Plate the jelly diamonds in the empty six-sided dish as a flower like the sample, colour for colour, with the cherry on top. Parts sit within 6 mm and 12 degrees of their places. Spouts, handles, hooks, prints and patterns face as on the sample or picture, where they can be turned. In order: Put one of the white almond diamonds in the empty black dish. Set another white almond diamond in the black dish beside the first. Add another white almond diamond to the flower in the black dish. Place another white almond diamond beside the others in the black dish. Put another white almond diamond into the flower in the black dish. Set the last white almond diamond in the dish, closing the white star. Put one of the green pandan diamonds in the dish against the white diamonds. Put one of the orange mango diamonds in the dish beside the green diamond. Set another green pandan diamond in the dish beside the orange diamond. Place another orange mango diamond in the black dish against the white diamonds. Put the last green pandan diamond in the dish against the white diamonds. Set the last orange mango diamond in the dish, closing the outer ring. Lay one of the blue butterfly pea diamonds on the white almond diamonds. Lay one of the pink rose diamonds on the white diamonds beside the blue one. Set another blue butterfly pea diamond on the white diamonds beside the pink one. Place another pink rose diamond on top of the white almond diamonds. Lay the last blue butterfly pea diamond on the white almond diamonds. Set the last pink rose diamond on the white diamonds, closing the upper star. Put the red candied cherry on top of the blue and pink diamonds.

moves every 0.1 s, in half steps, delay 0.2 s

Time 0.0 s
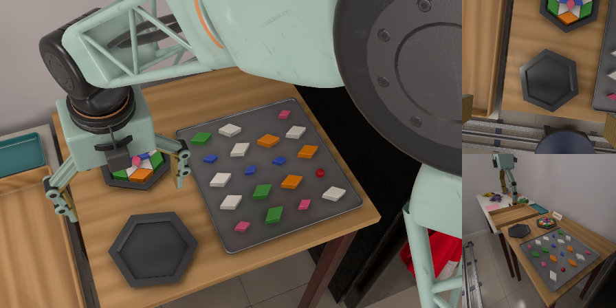C554 R462686361500600500593500538176e534533296

hold
R504500502500502500500
R510500503500506500500
R527500511500512500500
R548500519500518500500
R573498532500522500500
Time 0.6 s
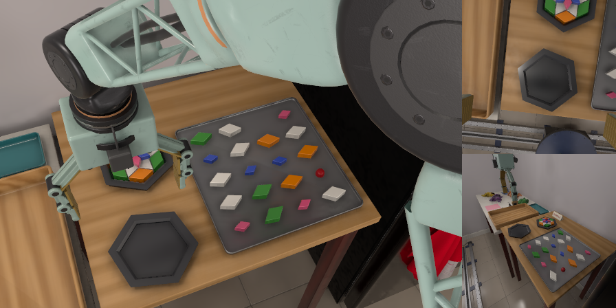C554 R464686361500600500594500535176e535533296

R591498537500522500500
R596500540500522500500
R591502537500522498500
R573500530500520496500
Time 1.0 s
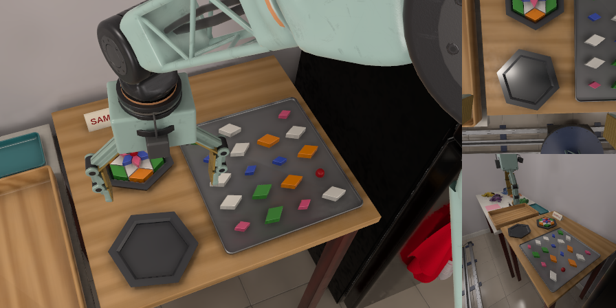C554 R480686368499600500598501520176e542531297

R554500522500518496500
R533500513502512496500
R517500508502506496500
hold
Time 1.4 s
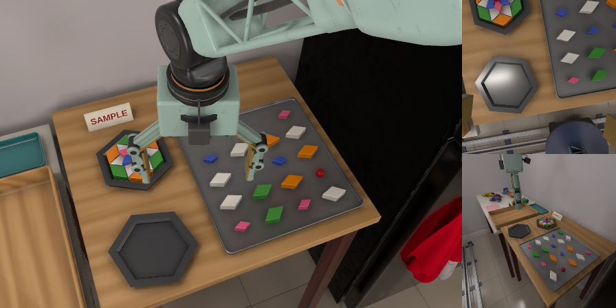C554 R494686374498600499600502505176e550529299

hold
hold
R502502502500504500460
R503506506500508500460
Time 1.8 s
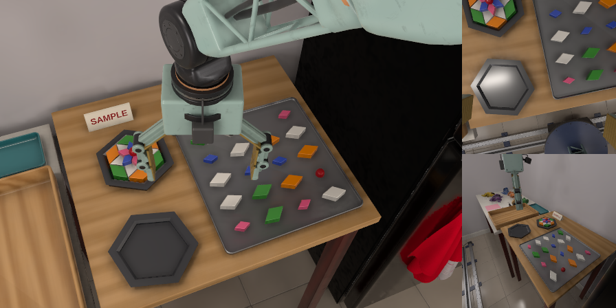C554 R496686374500600500600500504176e551529299

R509514513500514500460
R514524522500518500460
R519540530500520500460
R522556536500520500460
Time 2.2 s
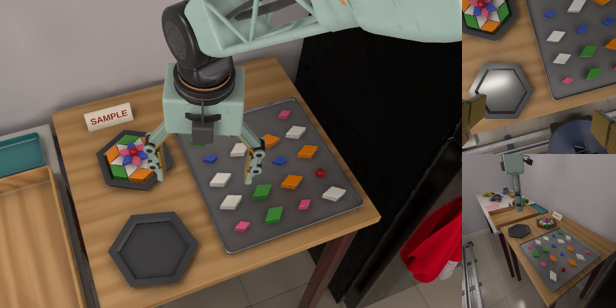C554 R497688376500600500600500496142e551530300

R522572538500522500460
R524584539502522498460
R524592539502520498460
R524596537502520500463
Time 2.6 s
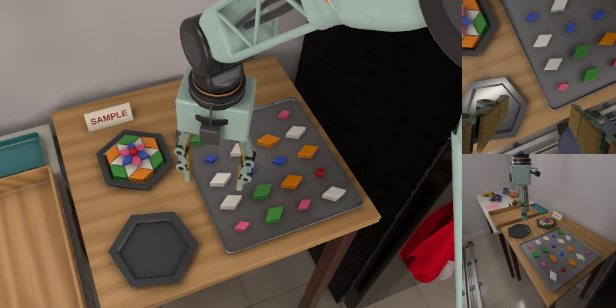C554 R502701384500600499598500480084e548534310

R524600539502520500500
R522598536504520500500
R521590534504522500500
R521580530504522500500
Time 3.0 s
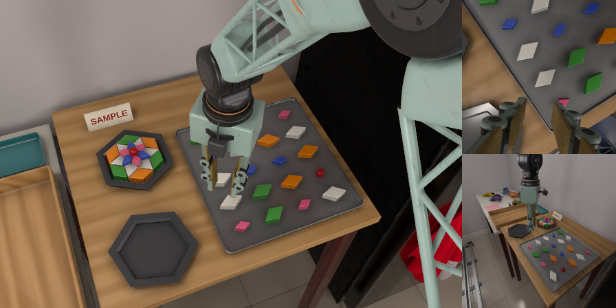C554 R507722392500600498594499466040e544544326

R515562526504518498500
R510544517504514498500
R505524509
R504512504502502500500
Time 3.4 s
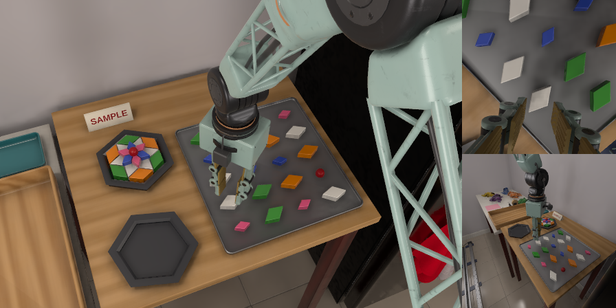C554 R511738398500600499588499452040e541555340

hold
hold
hold
R500508500502502500500
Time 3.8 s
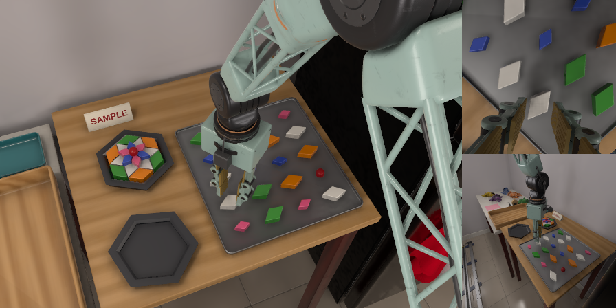C554 R511740399500600499587500450040e541557342

R500518502
R500526502
R500526500
R500522500
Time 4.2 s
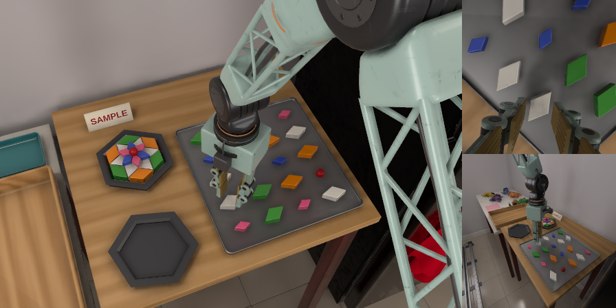C554 R511742399500600500586500449040e540557343

R500516500
R500510500
hold
R500502500
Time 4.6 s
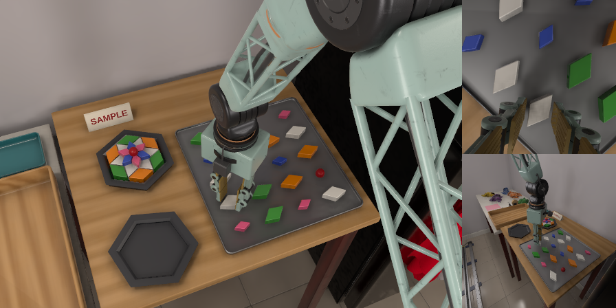C554 R511747399500600500586500449040e539560346

R500500500500500500485
hold
hold
hold
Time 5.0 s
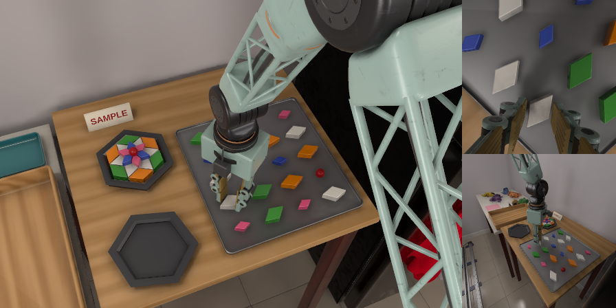C554 R511747399500600500586500449033e538561346

hold
hold
hold
R500496500
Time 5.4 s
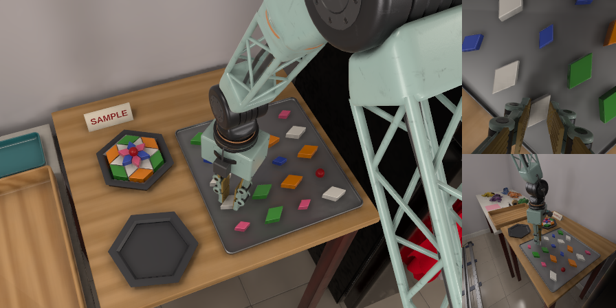C554 R511747399500600500586500449027e538561346

R498488498500502500500
R494478497500512500500
R487470493500522500500
R468468483500530500500
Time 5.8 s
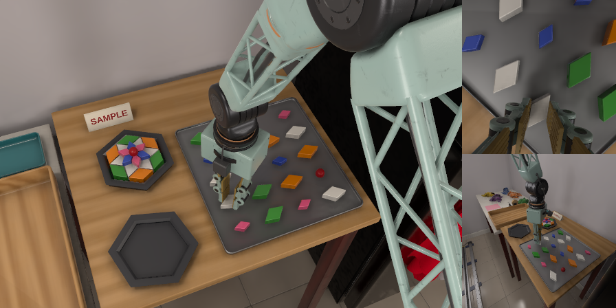C554 R511746399500600500585500448026e539560345

R445470470498536500500
R424478458498538500500
R410484453500538500500
R405492448500536500500
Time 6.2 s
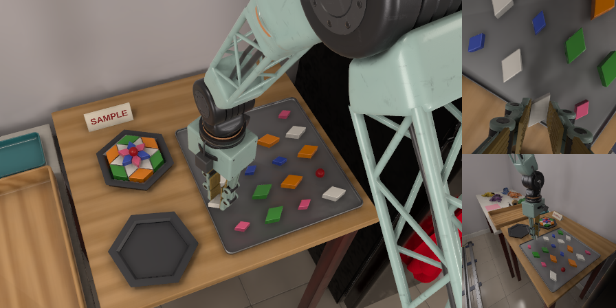C554 R502739394500600500571500429026e536556339

R403498446500536502500
R403504446498538502500
R405504448498538504500
R412506453500538504500
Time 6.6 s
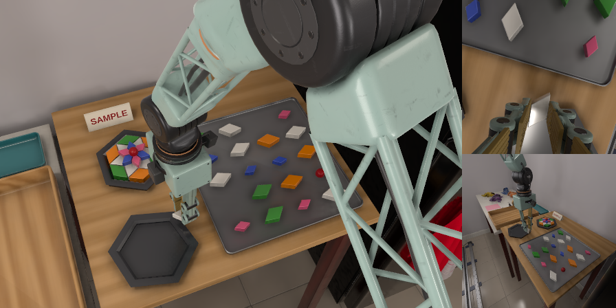C554 R482738383501600501548500412026e524556331

R424506456500536504500
R441506466498532504500
R458506478498526504500
R477504488498516504500
